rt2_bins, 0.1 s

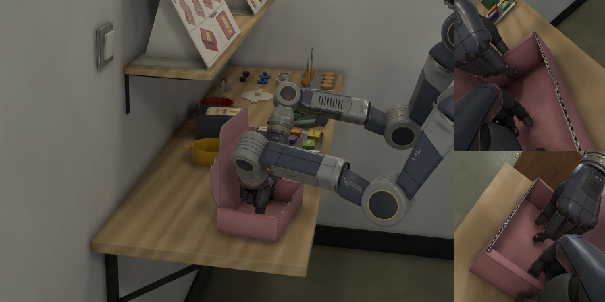R 498 -116 31, 1 2 -100, 15 99 2, 8, tips 15 30 124, 16 62 124, 7 44 62, -10 41 58, -21 40 53. L 510 13 17, 3 -2 -100, -2 100 -2, 17, tips 17 -25 124, 15 -71 125, 7 -43 74, -10 -40 66, -22 -39 60. Base. Camera 268 1590 799, 19 -91 -36, -98 -21 2

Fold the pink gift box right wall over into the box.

0 128 128 129 127 129 129 206 128 128 128 128 128 128 128 127 129 128 129 130 128 128 128 128 128 128 128 128 128 155 128 128 128 128 128 128 128 128 128 128 128 128 128 128 128 128 128 128
